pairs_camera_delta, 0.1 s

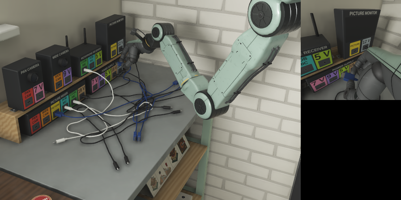R -122 -143 1568, -55 79 28, -22 -46 86, 5, tips 22 39 128, 24 73 131, 8 54 76, -13 52 68. Base. Camera 707, 2 -89 -46

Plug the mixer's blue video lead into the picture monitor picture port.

position x=+8 y=-15 z=+12 rotation rx=+0.5 ry=+10.2 rz=+4.4 grip=-5 thumb thumb_x=+5 thumb_y=+27 thumb_z=-16 index index_x=+6 index_y=-26 index_z=-18 middle middle_x=+0 middle_y=-1 middle_z=+1 ring ring_x=+0 ring_y=+0 ring_z=+0 | base forward=+0 left=+0 turn_left=+0.0
